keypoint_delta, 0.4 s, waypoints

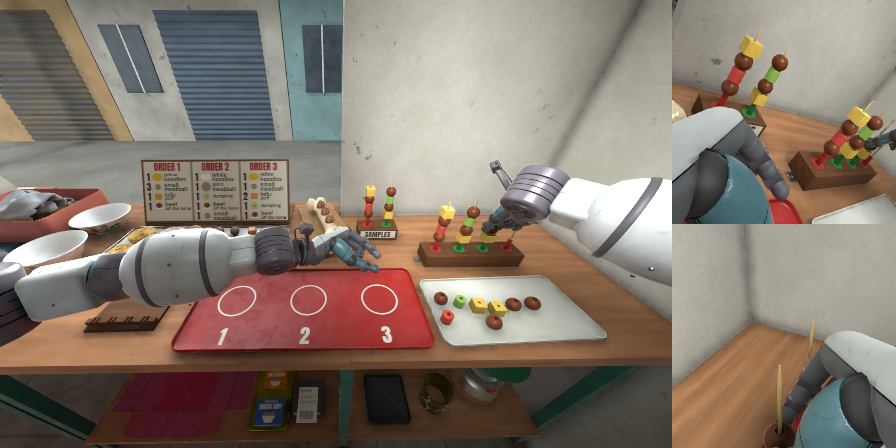R 467 375 540, -11 87 49, 98 1 19, 14, tips 23 34 153, 23 80 154, 9 56 78. L 96 401 430, 87 44 -22, -23 -3 -97, 16, tips 21 -32 153, 23 -83 155, 8 -54 92. Base. Head 10 34. Camera 508, 0 56 83, 100 0 0

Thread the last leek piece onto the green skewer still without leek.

R500500472488500498509500503t499493500i499508500m500499512 L500500500499500496501500505t500500500i500501500m500500500 B500500500
